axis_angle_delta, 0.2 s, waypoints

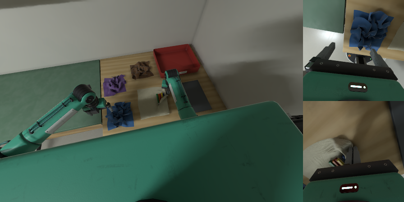R 580 -254 17, -1 -3 -100, -40 -92 4, 2. L 450 224 160, 0 1 -100, 0 -100 -1, 110. Base. Head -12 62. Camera 118 -13 832, 45 -10 -89, -21 -98 0

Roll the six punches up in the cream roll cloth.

right position: 0.5 1.2 2.6; rotation: -0.93 0.36 0.09 6.2; gripper: 0.2
left position: -0.1 0.0 0.0; rotation: -0.99 -0.10 0.13 0.4
base: 0.0 0.0 0.0
